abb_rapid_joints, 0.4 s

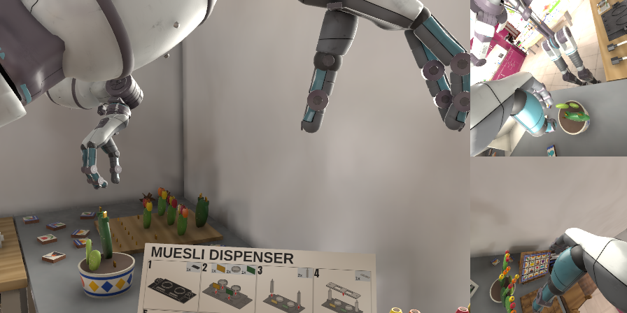R joints 71 69 -32 92 47 -91 42, 697 -651 559, 8 -6 -99, 80 -59 10, 119, tips 21 -14 152, 30 130 154, 6 130 155. L joints 82 65 -82 108 120 -79 -106, 514 255 280, 15 -18 -97, 76 64 0, 34, tips 21 -30 153, 33 -85 155, 9 -85 154. Torso joints 558. Camera 363 -1115 629, 34 92 -21, 94 -35 1
T_ROB_R: MoveAbsJ [70.6,68.6,-31.6,91.8,47.0,-91.1,42.1], vmax, fine, tool0;
T_ROB_R: g_MoveTo 119.0;
T_ROB_R: Set_thumb [21.3,-13.6,151.9];
T_ROB_R: Set_index [29.9,129.6,153.6];
T_ROB_R: Set_middle [5.7,130.3,154.5];
T_ROB_L: MoveAbsJ [82.2,64.9,-82.2,108.5,119.6,-79.3,-106.5], vmax, fine, tool0;
T_ROB_L: g_MoveTo 34.3;
T_ROB_L: Set_thumb [21.2,-30.4,153.4];
T_ROB_L: Set_index [33.3,-85.4,154.6];
T_ROB_L: Set_middle [8.9,-84.9,154.4];
Set_torso [558.2];

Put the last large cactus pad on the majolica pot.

T_ROB_R: MoveAbsJ [70.8,68.6,-31.6,91.8,47.0,-91.2,42.0], vmax, fine, tool0;
T_ROB_R: Set_thumb [21.2,-13.5,151.9];
T_ROB_R: Set_index [30.0,129.5,153.6];
T_ROB_R: Set_middle [5.7,130.2,154.5];
T_ROB_L: MoveAbsJ [82.3,72.5,-81.3,112.2,115.7,-61.6,-83.5], vmax, fine, tool0;
T_ROB_L: g_MoveTo 34.8;
T_ROB_L: Set_thumb [21.4,-29.9,153.6];
T_ROB_L: Set_index [33.3,-85.5,154.6];
T_ROB_L: Set_middle [8.8,-84.7,154.3];
